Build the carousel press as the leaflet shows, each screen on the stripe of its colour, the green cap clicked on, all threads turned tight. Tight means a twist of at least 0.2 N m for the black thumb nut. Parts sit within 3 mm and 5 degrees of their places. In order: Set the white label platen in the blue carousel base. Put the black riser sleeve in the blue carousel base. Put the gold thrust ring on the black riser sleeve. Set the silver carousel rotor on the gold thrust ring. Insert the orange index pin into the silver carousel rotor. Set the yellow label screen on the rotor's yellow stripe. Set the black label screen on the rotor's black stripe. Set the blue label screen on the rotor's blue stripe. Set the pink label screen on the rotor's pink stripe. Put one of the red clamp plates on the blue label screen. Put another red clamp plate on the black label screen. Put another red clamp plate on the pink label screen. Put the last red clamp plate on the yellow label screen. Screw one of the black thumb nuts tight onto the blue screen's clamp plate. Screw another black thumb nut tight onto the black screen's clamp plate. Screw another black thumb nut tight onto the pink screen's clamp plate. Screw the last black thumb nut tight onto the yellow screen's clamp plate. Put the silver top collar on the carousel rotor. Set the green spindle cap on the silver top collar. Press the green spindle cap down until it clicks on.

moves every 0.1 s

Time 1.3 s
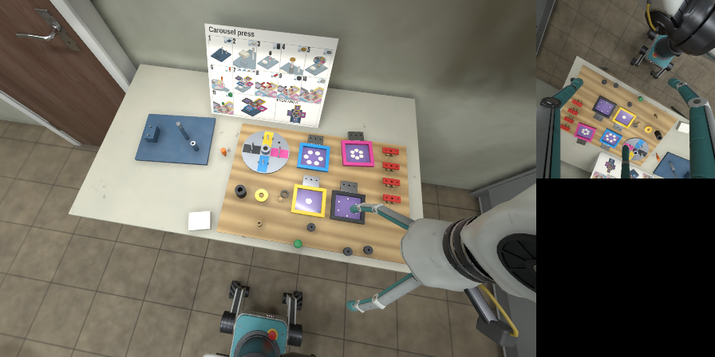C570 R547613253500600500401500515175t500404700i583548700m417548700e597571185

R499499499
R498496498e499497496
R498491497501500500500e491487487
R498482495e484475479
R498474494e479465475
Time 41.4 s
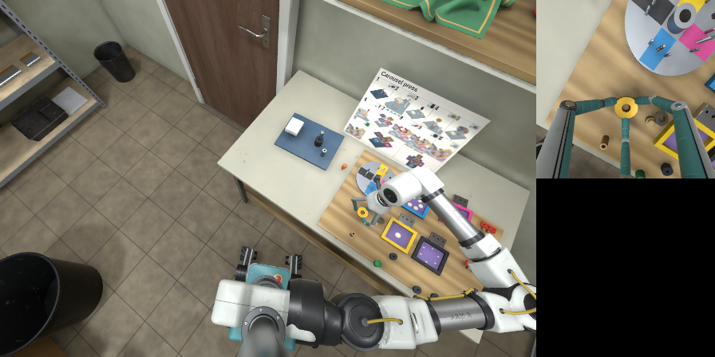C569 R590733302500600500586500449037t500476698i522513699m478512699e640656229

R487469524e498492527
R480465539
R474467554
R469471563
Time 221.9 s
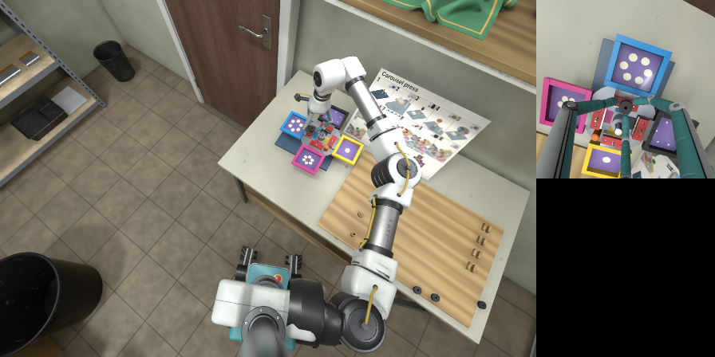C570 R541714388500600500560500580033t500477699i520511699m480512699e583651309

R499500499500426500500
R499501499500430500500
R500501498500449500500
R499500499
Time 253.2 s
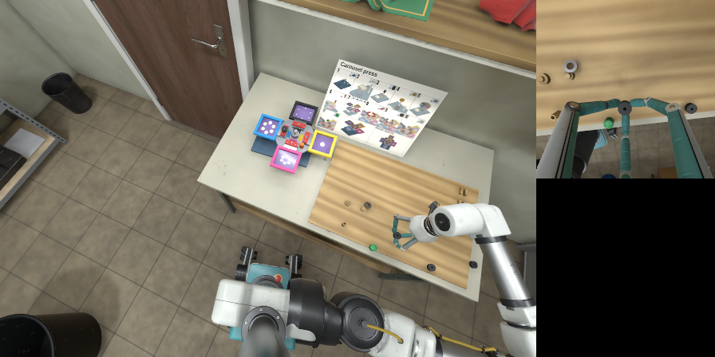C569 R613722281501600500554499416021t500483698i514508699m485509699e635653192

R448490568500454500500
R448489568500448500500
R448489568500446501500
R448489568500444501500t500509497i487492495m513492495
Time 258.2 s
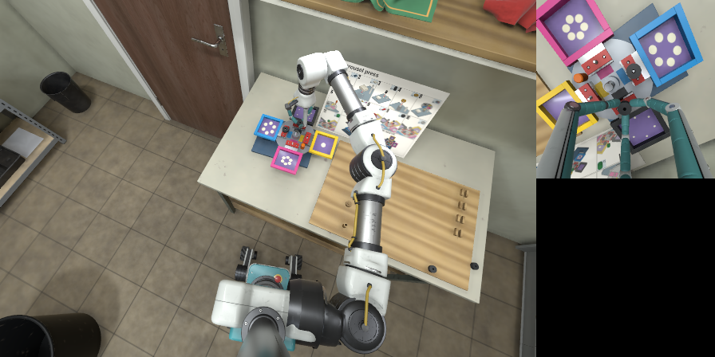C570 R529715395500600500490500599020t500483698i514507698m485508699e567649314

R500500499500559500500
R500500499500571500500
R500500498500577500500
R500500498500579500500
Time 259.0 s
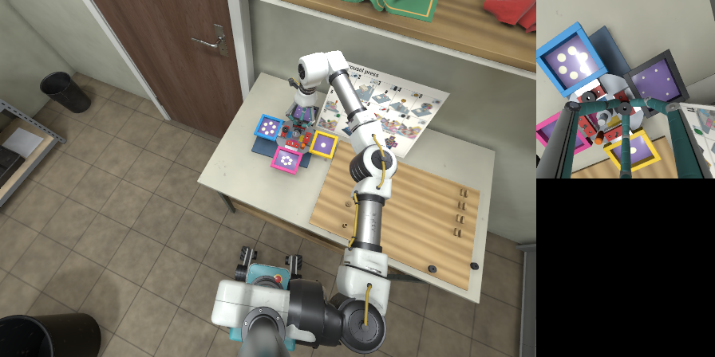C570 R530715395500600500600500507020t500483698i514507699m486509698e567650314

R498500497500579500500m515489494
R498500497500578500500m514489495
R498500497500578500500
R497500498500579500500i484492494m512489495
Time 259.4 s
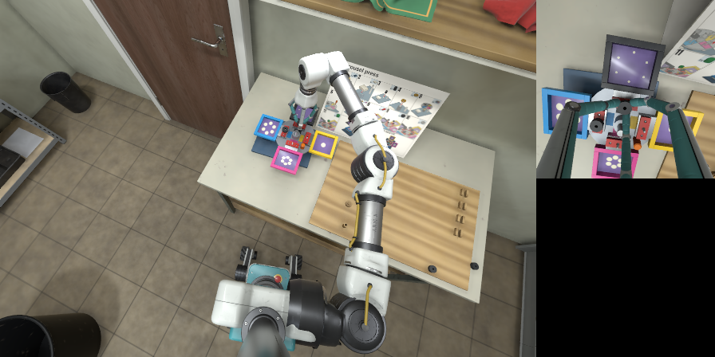C570 R530715394499600500569500427020t500482698i515507699m487509698e569650314

R497500498500579500500
R497500498499579500500
R497500498500579500500t500510497i485493495m511489495
R497500498500579500500
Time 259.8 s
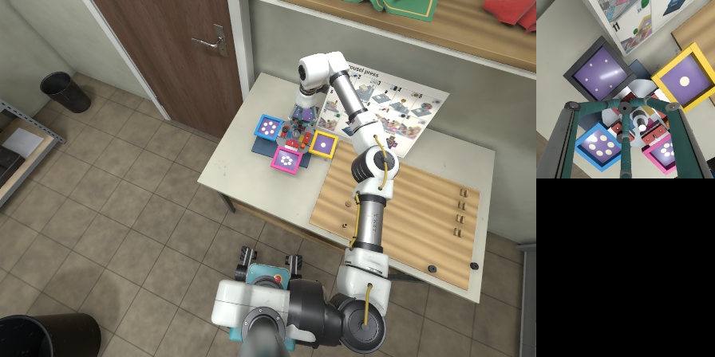C570 R529715394499600500486500401020t500482698i514507699m487508698e569650314

R496500499500579500500
R497500499500578500500
R497500499500578500500t500512497i485493495
R497499499500579500500
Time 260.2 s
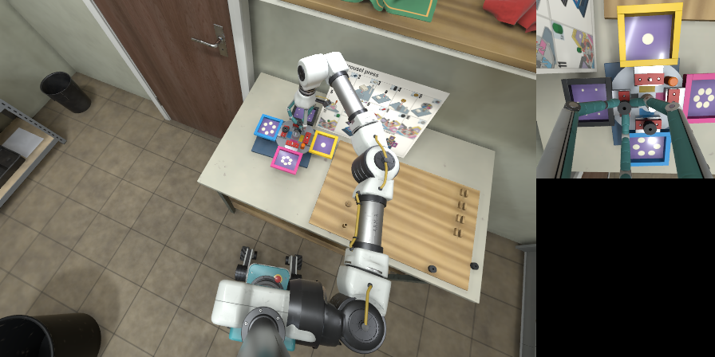C570 R529715394499600501421500439020t500481698i514507699m486508698e569650313

R497499500500579500500
R497500500499579500500
R497500500500579500500
R498500500500579500500
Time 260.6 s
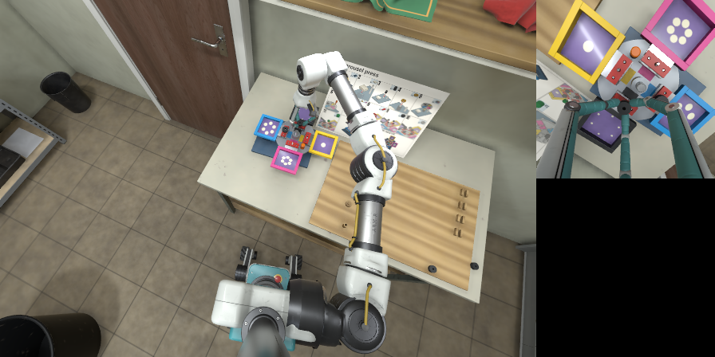C570 R529715394500600500403500523020t500481699i513507698m486507698e568650314

R498499500500575500500t500511497i487494495m511490495
R498499500500554500500
R498499499500530500500i488493496
Rm513491495
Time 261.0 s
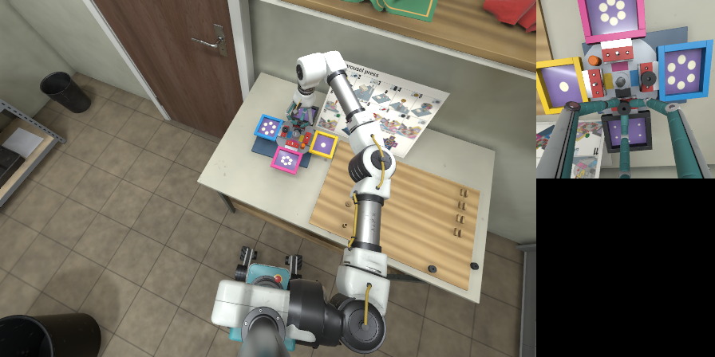C570 R529715395501600500447500585021t500482699i513507698m484507699e567650314

Rt500512497i488492496m514491495
hold
hold
R498499499500496500500t500506499i494496498m507495498
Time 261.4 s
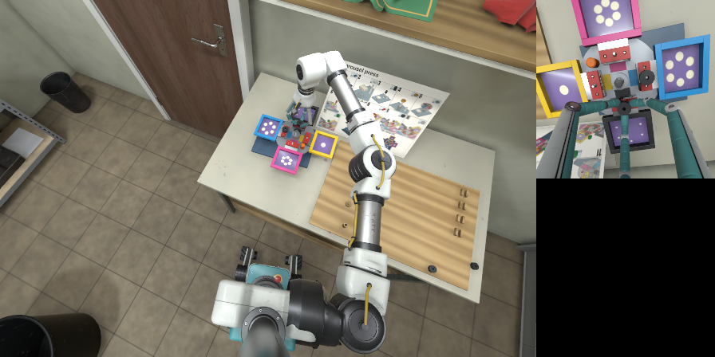C570 R529715395500600500449500586021t500482699i513507699m484507699e567650314

R498498499500489501500t500499500i499500500m500499500
R499498499500470501500i501501500m499500500
R500498498500450500500t500499500i502501500m499501500
R500498498500435500500t500499500i502501500m499502500
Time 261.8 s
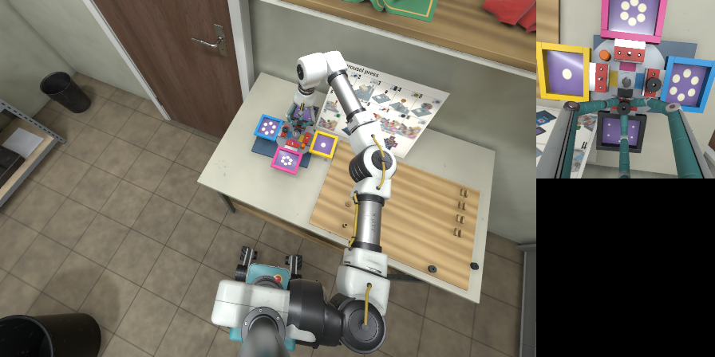C570 R529715394500600500422500562025t500479699i514508699m482507699e567650314

R500498498500429500500t500499500i502501500
R499498499500427500500t500499499
R499499499500426500500t500499500i503502500m499501500
R500499499500426500500
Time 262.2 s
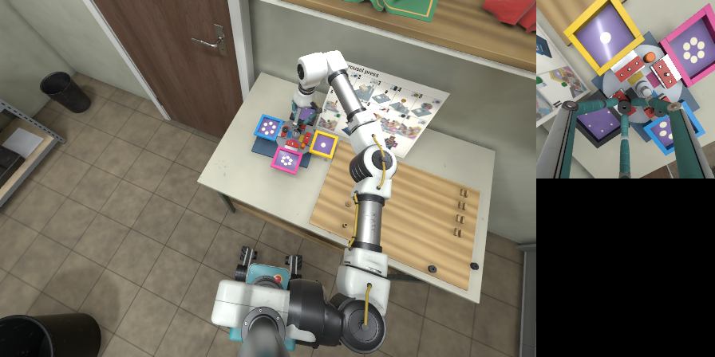C570 R529714394500600500401500484029t500478699i517510699m481509699e567650314

R499499499500426500500
R499499499500426500500i501501500m500501500
R499499498501426500500i501501500m500502500
R499499498501426500500
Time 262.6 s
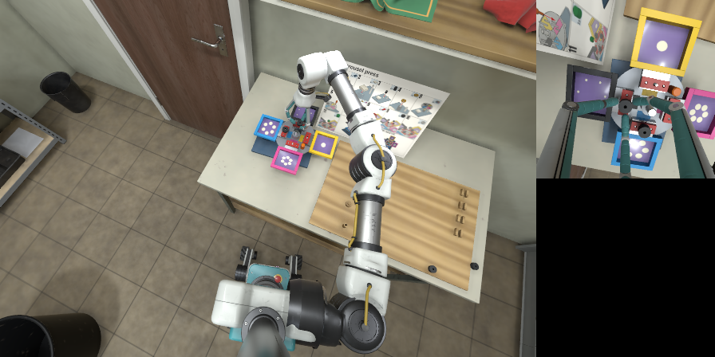C570 R529714394500600500446500416031t500478699i519511699m481511699e567650314

R500499498501426500500i501500500
R499499499500426500500
R499499499500426500500
R498499499500426500500t500499500
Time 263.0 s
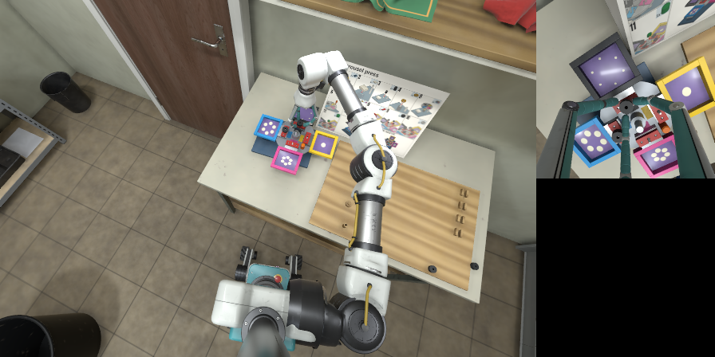C570 R529715394500600500526500404032t500478699i519511699m481511699e568649314

R499498499500426500500
R499498499500426500500
R499498499500427500500
R499499498500427500500
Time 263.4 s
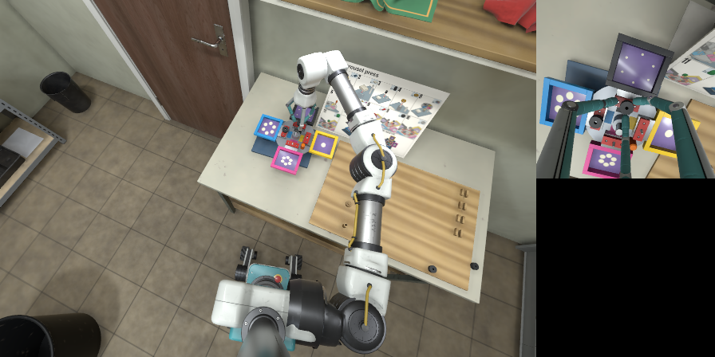C570 R529714394500600500589500455033t500477699i519511699m481511699e567649314

R499499498500426500500
R499499498500426500500
R499499499500426500500
R499499499500426500500
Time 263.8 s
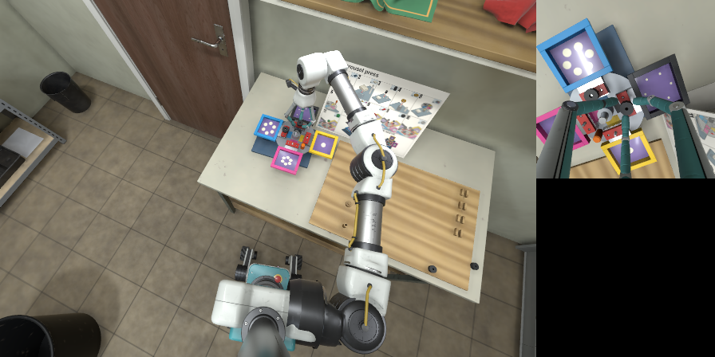C570 R529714394500600500593500536033t500477699i519511699m481511699e567649314

R499499499500426500500
R499499499500426500500
R499499499500426500500
R499499499500426500500
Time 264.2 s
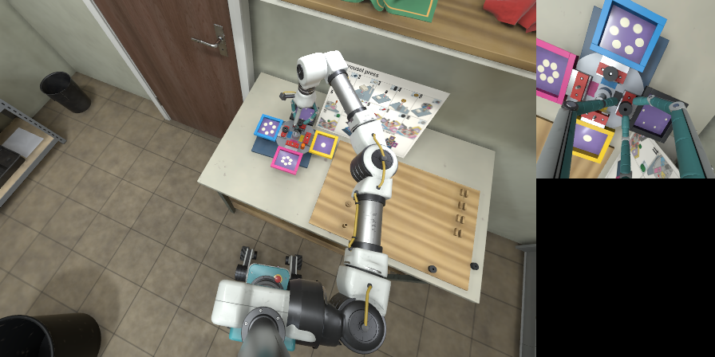C570 R529715394500600500535500594033t500477699i519511699m481511699e567649314

R499499498500430500500
R499499498500449500500
hold
hold
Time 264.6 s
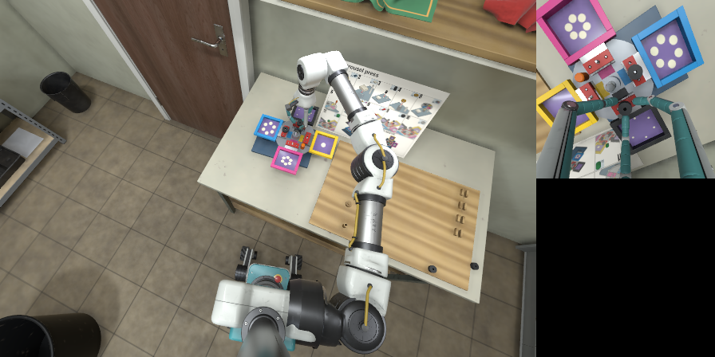C570 R529715394500600500481500598033t500477699i519511699m481511699e568649314

hold
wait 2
R499498499500501500500t500504500i496498500m504498500
R499498499500502500500
R499498499500504500500t500504500m504498500
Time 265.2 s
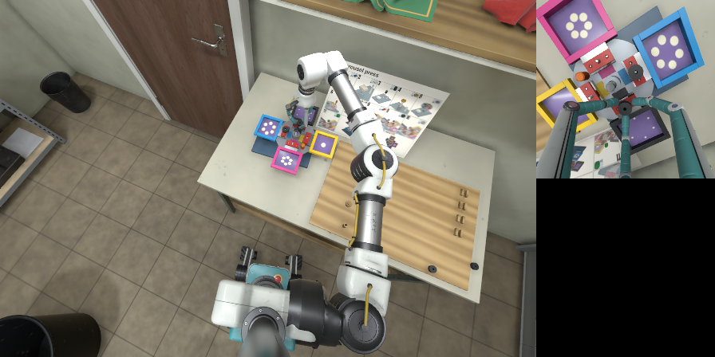C570 R529715394500600500481500598027t500480699i517509699m482510700e568649314

R499499499500508500500t500501500i498499500m503498499
R499499498500527500500t500507498i491495497m511494496
R498499498500548500500i491495497m511493496
R498499498500564500500t500507497
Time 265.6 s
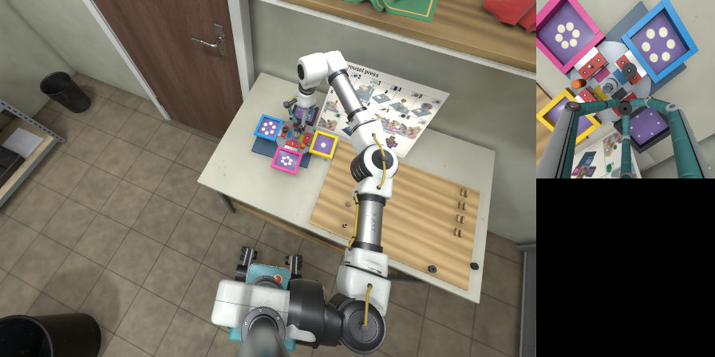C570 R529715394500600500506500600022t500482699i514507699m485511699e568649313

R498498499500571500500t500508497i490495496m511491495
R498498499500573500500t500509497i488494495m512489495
R498498498500574500500t500510497i485493494m515487494
R499498498500574500500t500513496i482492493m518485492
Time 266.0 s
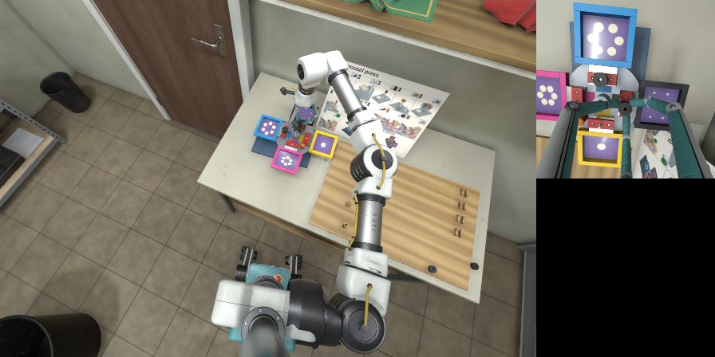C570 R529715394500600500577500564021t500483698i514507698m485511699e567649313

R499498498500574500500t500515495i480491492m520484491
R499498498500574500500t500514495
R498498498500574499500i480492492m519484491
R498498498500574499500t500513496m518484492
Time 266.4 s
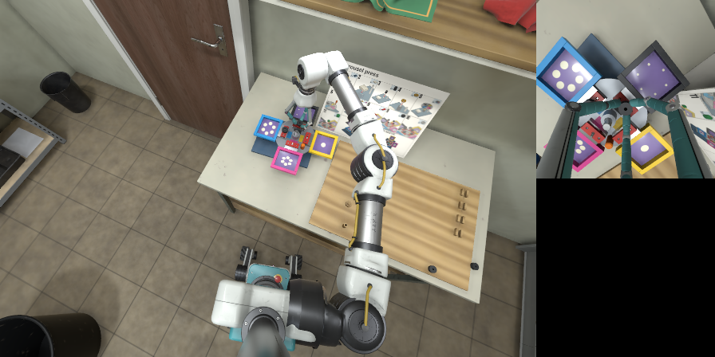C570 R529715394500600500599500485020t500484698i514507698m486511699e568649313

R498498498500575500500
R498498498500575500500
R498498498500574500500
R498498498500574500500i480493493m517483492
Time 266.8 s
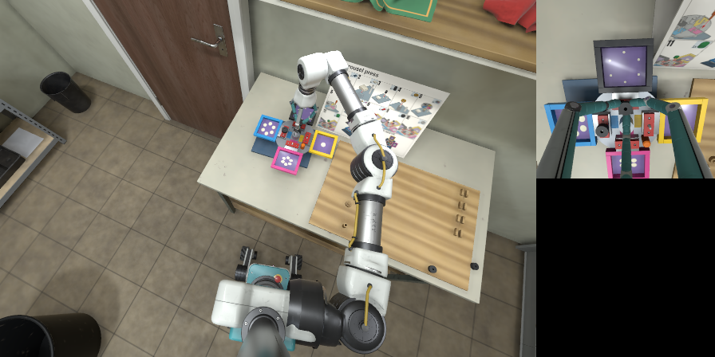C570 R529715394500600500563500422020t500484698i514507698m486510699e567649313

R497498498500574500500
R498498498500574500500
R498498498500574500500t500513496i480494493m517484492
R498498498500574500500
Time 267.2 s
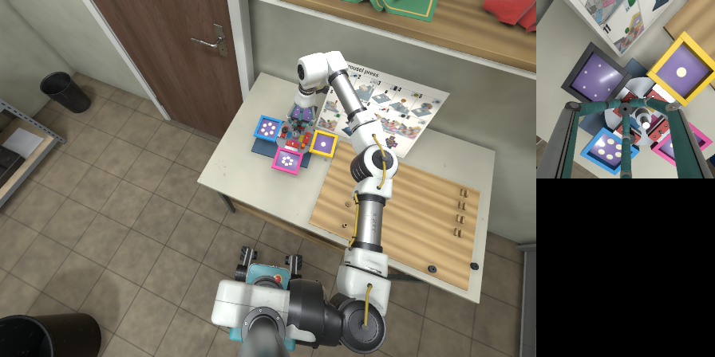C570 R529715394500600500484500401020t500483698i513507698m485510699e567649313

R498498499500574500500i481495493m517484492
R498498499500574500500t500512496
R498498499500574499500
R498497499500574499500m517484492
